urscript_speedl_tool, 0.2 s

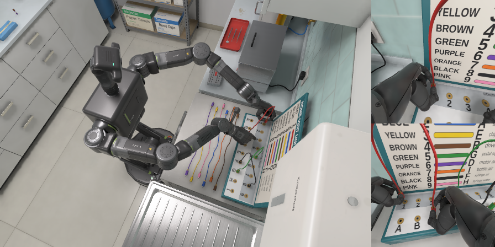R 268 1122 465, 44 81 39, 70 -4 -71, 2, tips 16 34 106, 18 57 108, 6 46 62, -10 43 55, -22 42 50. L 368 1124 533, 10 80 -59, -99 3 -13, 2, tips 17 -34 106, 19 -57 108, 6 -46 62, -10 -44 56, -22 -42 51. Base. Camera 1222, -6 90 43, 100 7 0

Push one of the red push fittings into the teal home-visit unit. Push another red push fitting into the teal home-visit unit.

speedl(in_tool([-0.001, 0.001, -0.003, 0.00, 0.00, 0.00]), a=5) # right
rq_move(255) # right
set_thumb([0.000, 0.000, 0.000]) # right
set_index([0.000, 0.000, 0.000]) # right
set_middle([0.000, 0.000, 0.000]) # right
set_ring([0.000, 0.000, 0.000]) # right
set_little([0.000, 0.000, 0.000]) # right
speedl(in_tool([0.000, 0.000, 0.000, 0.00, 0.00, 0.00]), a=5) # left
rq_move(254) # left
set_thumb([0.000, 0.000, 0.000]) # left
set_index([0.000, 0.000, 0.000]) # left
set_middle([0.000, 0.000, 0.000]) # left
set_ring([0.000, 0.000, 0.000]) # left
set_little([0.000, 0.000, 0.000]) # left
set_base([0.000, 0.000, 0.00])
